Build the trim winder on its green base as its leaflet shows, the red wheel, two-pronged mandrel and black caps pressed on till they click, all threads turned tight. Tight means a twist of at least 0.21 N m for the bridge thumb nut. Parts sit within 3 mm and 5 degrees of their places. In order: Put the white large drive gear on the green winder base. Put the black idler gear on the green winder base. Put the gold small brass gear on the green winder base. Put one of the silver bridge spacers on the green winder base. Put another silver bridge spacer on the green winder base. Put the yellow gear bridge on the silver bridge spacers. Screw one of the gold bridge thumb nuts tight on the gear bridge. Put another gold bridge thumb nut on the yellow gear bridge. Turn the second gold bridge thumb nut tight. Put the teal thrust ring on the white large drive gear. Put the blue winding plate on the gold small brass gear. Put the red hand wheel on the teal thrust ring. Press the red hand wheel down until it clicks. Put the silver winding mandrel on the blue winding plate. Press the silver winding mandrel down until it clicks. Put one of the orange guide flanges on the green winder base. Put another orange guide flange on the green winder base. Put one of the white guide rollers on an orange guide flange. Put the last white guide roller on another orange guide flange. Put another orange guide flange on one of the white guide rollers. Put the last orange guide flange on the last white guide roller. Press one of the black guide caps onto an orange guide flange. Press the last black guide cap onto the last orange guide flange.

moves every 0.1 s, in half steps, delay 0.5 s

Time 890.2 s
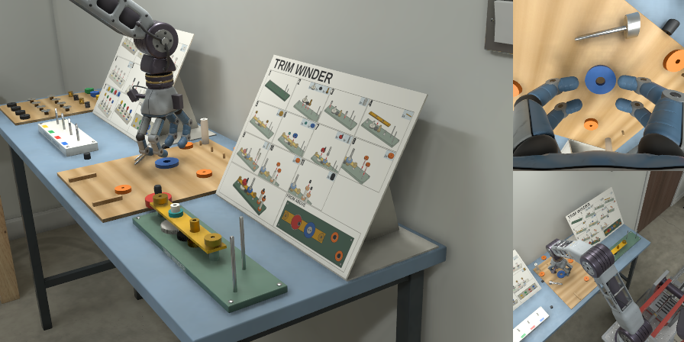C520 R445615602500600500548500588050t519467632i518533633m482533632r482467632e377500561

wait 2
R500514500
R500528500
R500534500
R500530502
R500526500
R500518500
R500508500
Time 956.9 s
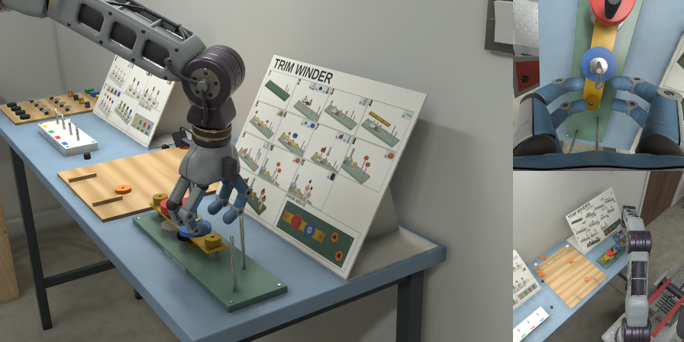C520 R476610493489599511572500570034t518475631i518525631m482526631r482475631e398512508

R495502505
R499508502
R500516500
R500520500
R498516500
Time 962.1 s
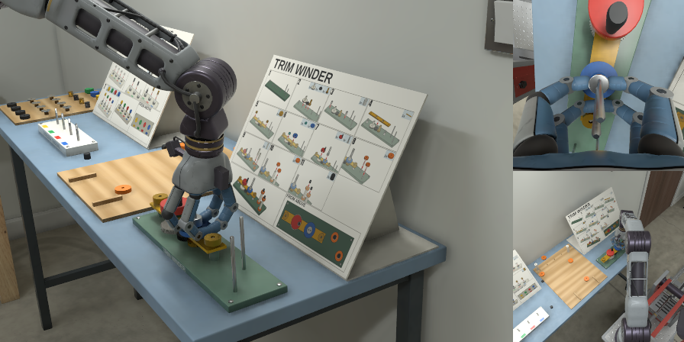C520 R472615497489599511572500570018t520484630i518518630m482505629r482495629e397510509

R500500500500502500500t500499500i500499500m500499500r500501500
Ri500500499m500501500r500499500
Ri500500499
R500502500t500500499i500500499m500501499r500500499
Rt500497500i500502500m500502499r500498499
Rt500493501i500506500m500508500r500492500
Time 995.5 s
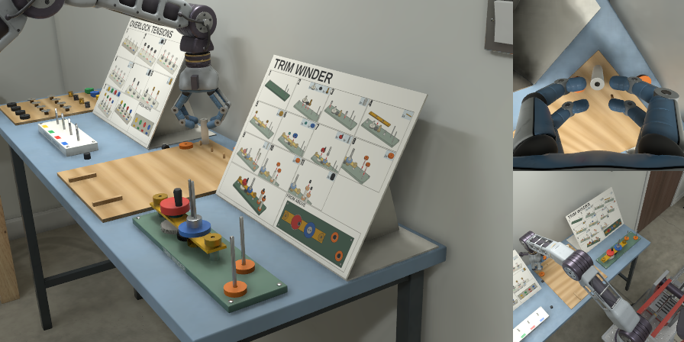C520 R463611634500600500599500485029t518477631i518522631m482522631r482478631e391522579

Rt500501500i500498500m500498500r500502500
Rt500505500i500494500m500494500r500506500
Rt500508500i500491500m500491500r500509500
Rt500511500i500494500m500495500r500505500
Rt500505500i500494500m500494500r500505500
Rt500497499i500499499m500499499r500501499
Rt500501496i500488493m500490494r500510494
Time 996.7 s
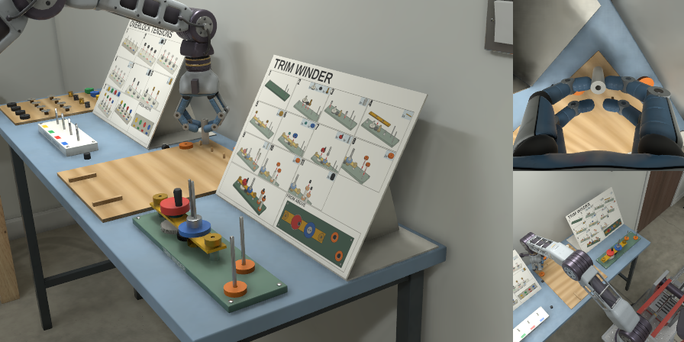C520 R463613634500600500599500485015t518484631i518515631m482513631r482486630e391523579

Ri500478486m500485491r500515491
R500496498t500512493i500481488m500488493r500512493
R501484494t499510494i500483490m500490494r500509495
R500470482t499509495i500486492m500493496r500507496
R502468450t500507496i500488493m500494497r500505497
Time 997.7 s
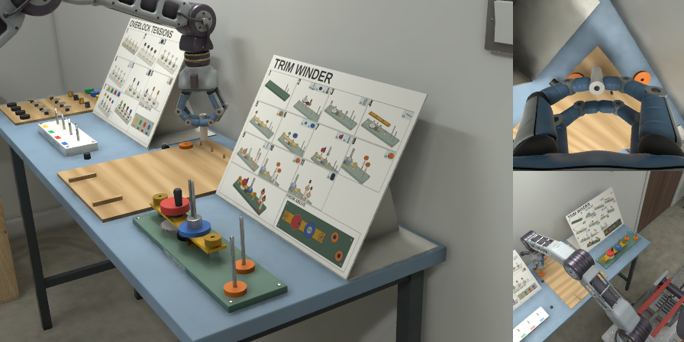C520 R463609631500600500599500485011t518485630i518512630m482506627r482495627e390520578

R510482390
R512482390
R515482391
R515482391m500497498
R515482391
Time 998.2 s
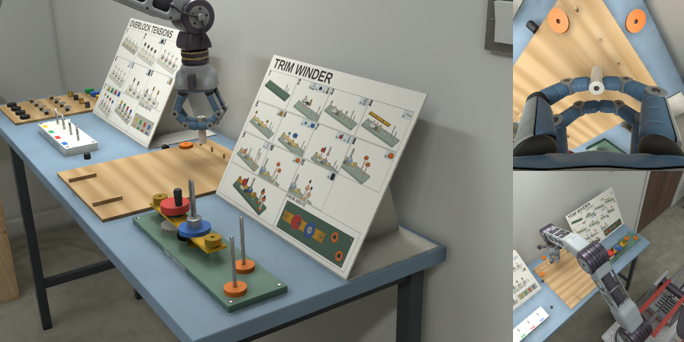C520 R465604603500600501599500485011t519484630i518512631m482506628r482494627e387508563

R517484391
R519484391
R519484392
R519484392
R521484392t500506497i501491495
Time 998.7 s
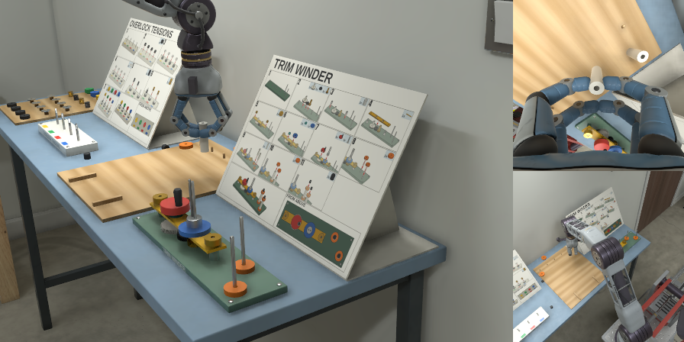C520 R468599574500600501599500485011t519484630i518512631m482506628r482494627e385501548

R521484392
R521484392
R523484392
R523486392
R523486392
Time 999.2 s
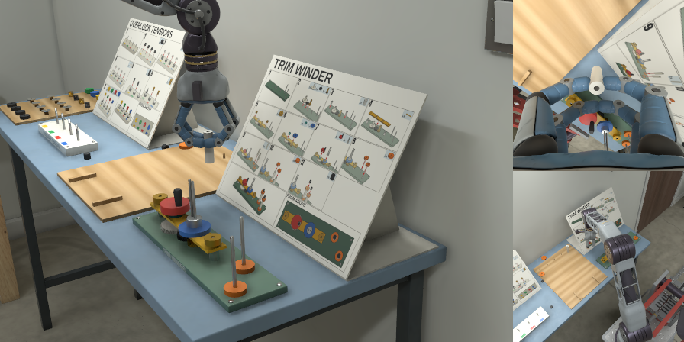C520 R474594544500600500599500485011t519484630i518512631m482506628r482494627e385499535

R524484393
R524486393
R523486392
R523488392
R524490395
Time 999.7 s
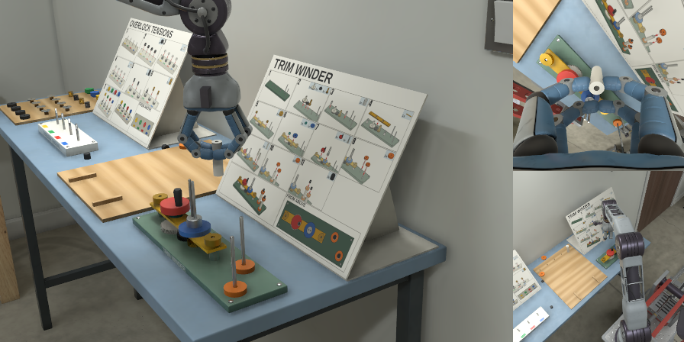C520 R480590515500600500599500485011t519484630i518512631m482506628r482494627e389501523

R521492408
R517494424
R510498446
R505502468
R503500487
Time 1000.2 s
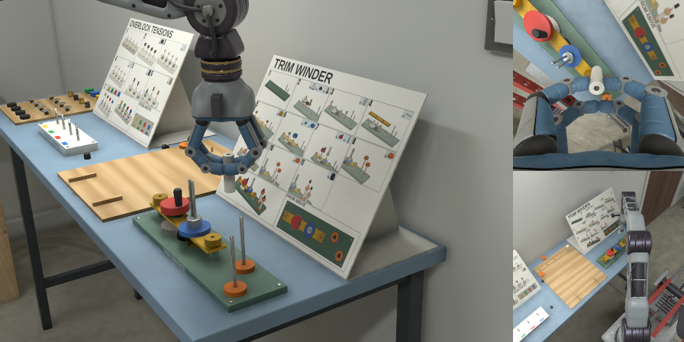C520 R486586486500600500599500485011t519484630i518512631m482506628r482494627e395508510

hold
Ri501491495
Ri501491495
Ri501491495
Ri501491495
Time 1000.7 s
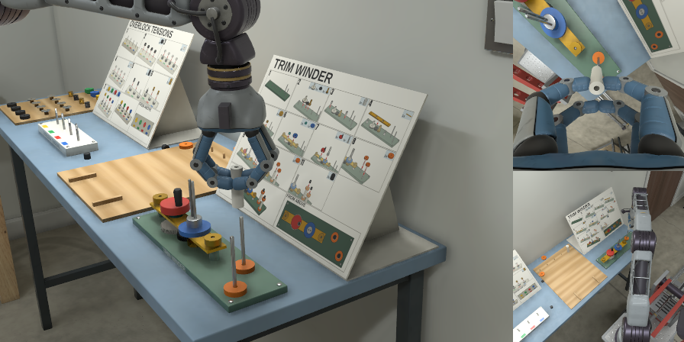C520 R489586471500600500599500485011t519484630i518512631m482506628r482494627e400516501

Ri501491495
Ri502491495
Ri502491495
Ri502491495
Ri502491495
R500502500i502491495
R501510504498500499500i502491495
R502518508497500497500i502491495
R502516508i502491495
R503512503i502491495
R500510502i502491495
R500510502i502491495
R500508502i502491495
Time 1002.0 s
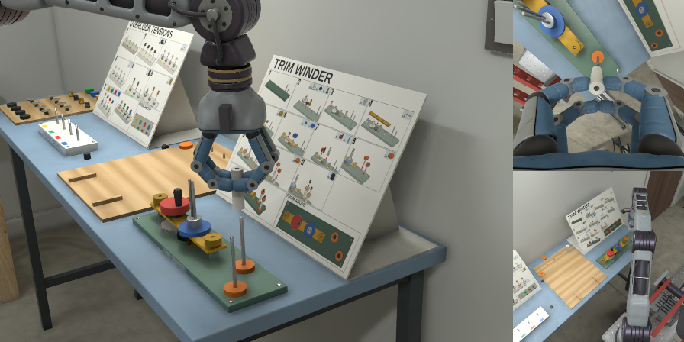C520 R490586471500600499599500485011t519484630i518512631m482506628r482494627e400516501

R500510500i502491495
R500506500i502491495
Ri502491495
Ri502491495
Ri502491495
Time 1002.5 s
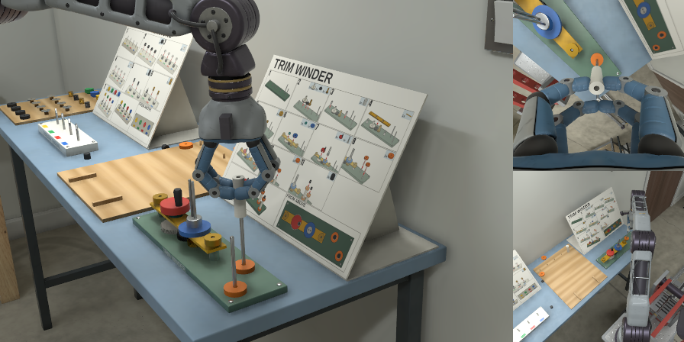C520 R490590472501600499599499485011t519484630i518512631m482506628r482494627e400515502

R500504500i502491495
R500520500i502491495
R500538500i502491495
R500552500i502491495
R500558500i502491495
R500558500i502491495
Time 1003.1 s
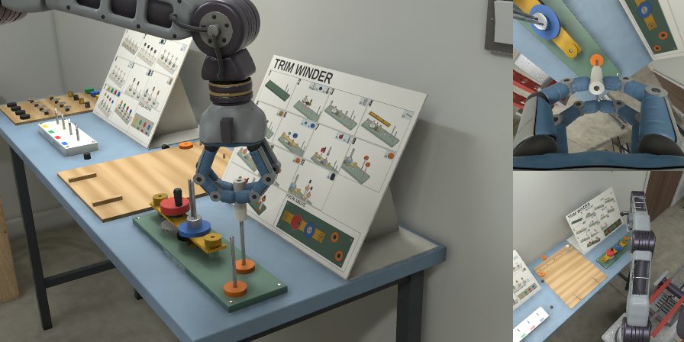C520 R490591472501600499599499485011t519484630i518512631m482506628r482494627e400516502

R500552500i502491495
R500538500i503491495
R500524500i503491495
R500510500i503491495
Rt500505498i503491495
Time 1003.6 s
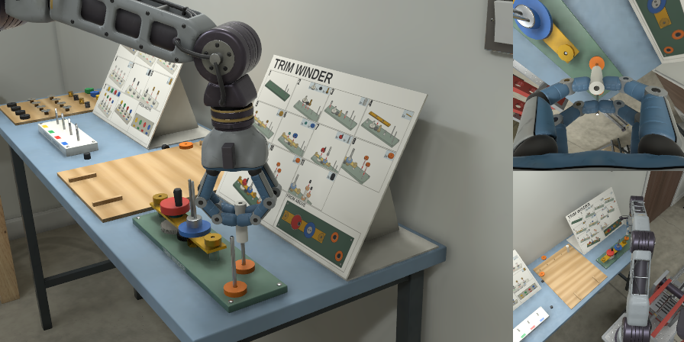C520 R490602472501600499599499485011t519484630i518512631m482506628r482494627e402518501

Ri503491495
Ri503491495
Rt500504498i502493496
Rt500502500i501497499m500499500r500501500
R500502500498502500500t500499500i500501500m500501500r500499500
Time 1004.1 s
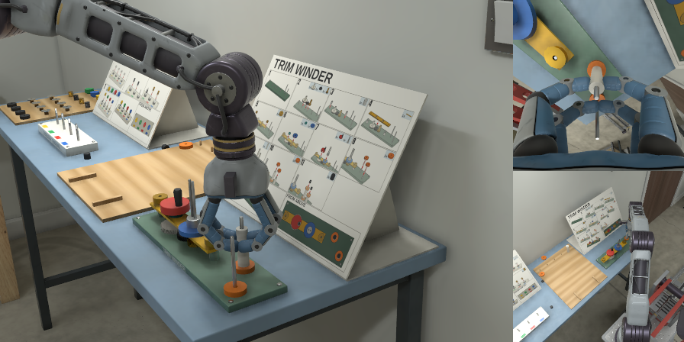C520 R490610472501600499599499485011t519484630i518512630m482506628r482494627e403520501

hold
Rt500499500i500501500m500501500r500499500
Rt500499500i500501500m500501500r500499500
Rt500497500i500503500m500503500r500497500
Rt500493501i500507500m500510501r500490501
Ri500508500m500512502r500488502
Rt500497500m500511502r500489502
Rt500501500i500503500
Rt500502499
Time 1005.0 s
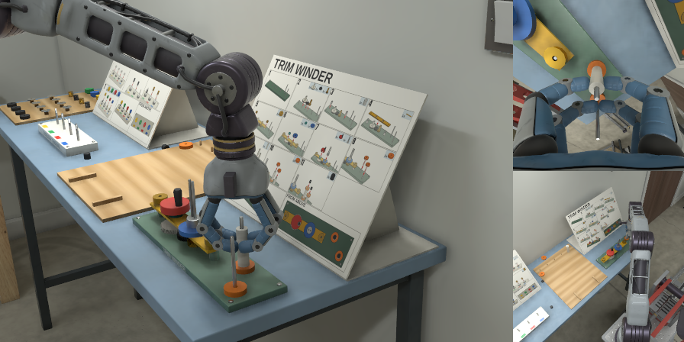C520 R490611472501600498599499484015t519482630i518514631m482508628r482492628e403520501

Rr500498501
hold
R500496500
R500478500
R500456502
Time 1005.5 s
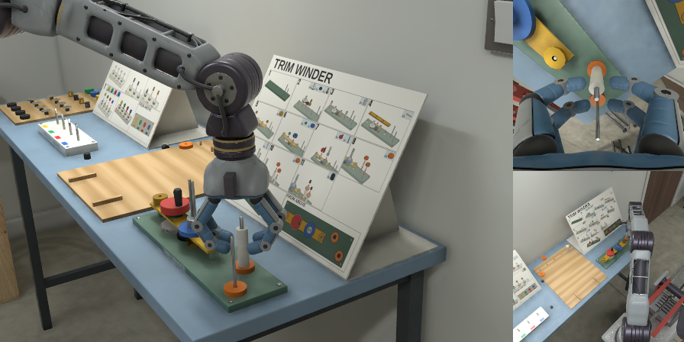C520 R490611472501600498599499484027t519478630i518522631m482521630r482479630e403520501

R500434516498496500500
R499428537495490503500
R496444569493488506500
R492468595491488506500
R485486607491490504500
R479492608494492501500
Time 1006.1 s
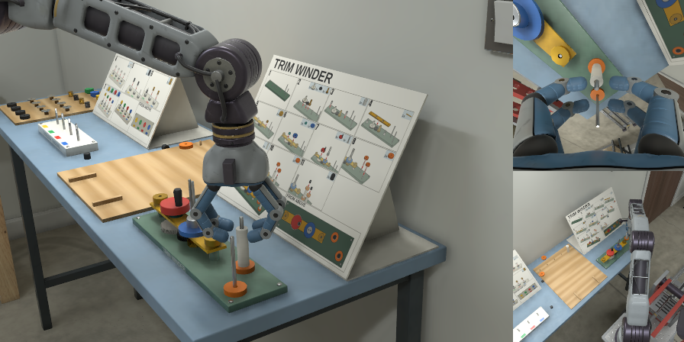C520 R490604472501600498599498484027t519478630i518522631m482521630r482478631e402518501

R474496607496494501500
R472498606496496501500
R468500605496496501500
R466500605496496499500
R465500603
